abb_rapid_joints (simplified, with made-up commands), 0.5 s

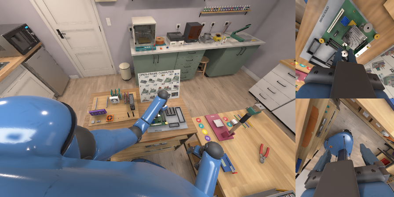R joints 6 -20 132 0 -112 9, 300 -240 955, 0 0 -100, -26 -97 0, 94. L joints -17 22 84 0 -107 164, 545 75 957, 0 0 -100, 54 84 0, 21. Torso joints 785. Base. Head 20 52. Camera 101 26 1703, 58 21 -79, 34 -94 0
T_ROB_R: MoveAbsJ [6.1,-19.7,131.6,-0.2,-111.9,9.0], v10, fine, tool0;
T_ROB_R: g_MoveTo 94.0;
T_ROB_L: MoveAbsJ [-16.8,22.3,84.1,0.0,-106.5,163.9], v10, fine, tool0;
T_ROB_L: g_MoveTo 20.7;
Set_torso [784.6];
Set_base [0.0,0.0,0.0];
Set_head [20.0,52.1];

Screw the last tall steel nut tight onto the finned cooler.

T_ROB_L: MoveAbsJ [-16.8,22.0,82.5,0.0,-104.6,163.9], v30, fine, tool0;
T_ROB_L: g_MoveTo 0.0;
Set_base [-0.1,-0.1,0.0];
Set_head [19.9,52.1];
